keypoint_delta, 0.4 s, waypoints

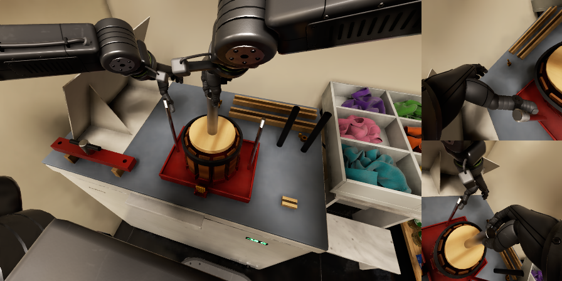R 2 263 318, -2 100 1, -22 -1 98, 18, tips 12 22 104, 20 53 105, 5 53 105, -8 36 47, -18 35 43. L -119 346 422, -1 100 -1, -38 -1 -92, 81, tips 59 18 87, 18 -104 94, 4 -105 96, -11 -105 92, -24 -101 75. Base. Head 17 52. Camera 545, -1 79 61, 100 1 0

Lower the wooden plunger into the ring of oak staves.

R497507499495500515502500486t502522492i498491497m500487494r500499500l501499501 L491505494495501507509498500t435524490i500500500m500500500r500500500l500500500 B500500500 E499500
